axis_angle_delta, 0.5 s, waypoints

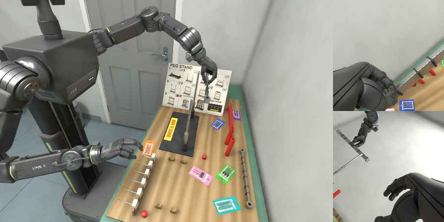R 447 -194 223, 83 26 -50, 45 24 86, 38, tips 13 14 105, 20 64 106, 5 65 105, -8 33 56, -18 32 50. L 649 172 359, 3 7 -100, -100 -8 -4, 3, tips 13 -32 104, 20 -47 105, 6 -47 105, -8 -35 47, -18 -35 42. Base. Camera 628 -548 706, -18 78 -60, 97 25 4

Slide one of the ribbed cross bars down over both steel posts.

right position: 0.0 0.2 0.0; thumb: 0.0 0.0 0.0; index: 0.0 0.0 0.0; middle: 0.0 0.0 0.0; ring: 0.0 0.0 0.0; little: 0.1 0.0 -0.1
left position: -5.0 0.8 -0.2; rotation: -0.59 -0.22 -0.78 5.9; gripper: 0.0; thumb: 0.2 -1.9 -0.8; index: -0.3 0.9 -0.4; middle: -0.1 1.0 -0.5; ring: 0.0 0.1 0.1; little: 0.0 0.0 0.0
base: 0.0 0.0 0.0
